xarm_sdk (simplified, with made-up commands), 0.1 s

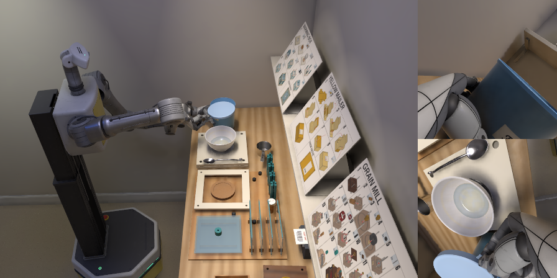R 650 101 183, 88 47 -1, 0 0 -100, 0, tips 18 44 134, 18 56 136, 7 48 67, -11 47 60. L 739 260 64, 69 -69 -23, -71 -70 0, 104, tips 8 13 130, 25 -123 128, 7 -122 130, -11 -119 129. Base. Camera 520 -1622 1432, 6 78 -63, 99 -12 -6
right.set_servo_cartesian([650.3, 100.7, 183.4, -90.3, -0.1, -62.0])
right.set_gripper_position(0)
right.move_thumb(17.5, 44.1, 133.7)
right.move_index(18.3, 55.6, 135.7)
right.move_middle(6.9, 48.4, 67.4)
right.move_ring(-10.8, 47.1, 60.1)
left.set_servo_cartesian([738.9, 259.8, 63.8, 179.1, -76.8, -44.3])
left.set_gripper_position(850)
left.move_thumb(8.4, 13.5, 130.4)
left.move_index(25.1, -122.5, 127.8)
left.move_middle(7.1, -121.5, 130.4)
left.move_ring(-11.1, -119.3, 128.9)
base.move(0.0, 0.0, 0.0)

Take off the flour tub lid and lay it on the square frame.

right.set_servo_cartesian([637.2, 47.1, 172.4, -90.5, 0.2, -62.5])
right.move_thumb(20.4, 72.7, 120.2)
right.move_index(23.7, 25.5, 119.6)
right.move_middle(6.8, 48.3, 67.7)
right.move_ring(-10.8, 46.5, 60.5)
left.set_servo_cartesian([738.9, 259.9, 63.8, 179.7, -76.9, -44.9])
left.move_thumb(1.5, -14.3, 132.4)
left.move_index(24.4, -104.7, 132.7)
left.move_middle(7.2, -108.0, 132.9)
left.move_ring(-11.0, -112.4, 130.8)
